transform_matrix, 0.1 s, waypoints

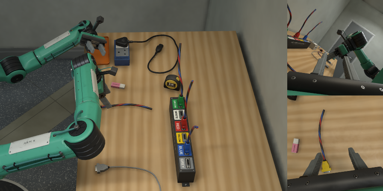R 637 -201 125, 32 -20 -93, -52 -86 1, 66. L 722 -13 191, -30 -92 24, -80 38 46, 40. Camera 27 -1163 1429, 42 51 -75, 79 -62 2
right matrix: 0.793 -0.517 0.322 0.637 -0.476 -0.856 -0.201 -0.201 0.380 0.006 -0.925 0.125; gripper: 0.066
left matrix: 0.513 -0.802 -0.305 0.722 0.049 0.382 -0.923 -0.013 0.857 0.459 0.236 0.191; gripper: 0.040

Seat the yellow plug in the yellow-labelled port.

right matrix: 0.814 -0.502 0.292 0.625 -0.472 -0.865 -0.171 -0.131 0.338 0.001 -0.941 0.083
left matrix: 0.525 -0.795 -0.305 0.722 0.040 0.381 -0.924 -0.014 0.850 0.472 0.232 0.191
